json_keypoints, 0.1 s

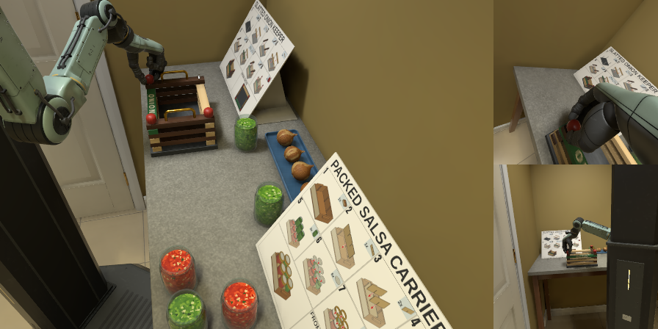R -17 511 137, -1 0 -100, 31 95 0, 20, tips 18 35 149, 31 74 150, 8 75 149, -13 52 67. Base. Camera 674 -303 711, -28 68 -68, 91 40 2
{"arm": {"points": [-15.4, 510.6, 256.8, -23.0, 491.9, 136.8, -10.4, 530.3, 136.9], "thumb": [18.1, 35.1, 148.6], "index": [30.9, 73.9, 149.9], "middle": [7.7, 75.3, 149.0], "ring": [-13.4, 51.5, 67.3]}, "base": [0.0, 0.0, 0.000]}

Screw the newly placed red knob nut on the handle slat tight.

{"arm": {"points": [-15.6, 510.5, 257.2, -23.0, 491.0, 137.2, -10.0, 530.6, 137.2], "thumb": [18.5, 35.7, 148.1], "index": [30.8, 75.2, 149.9], "middle": [7.5, 76.6, 148.9], "ring": [-13.4, 51.3, 67.6]}}
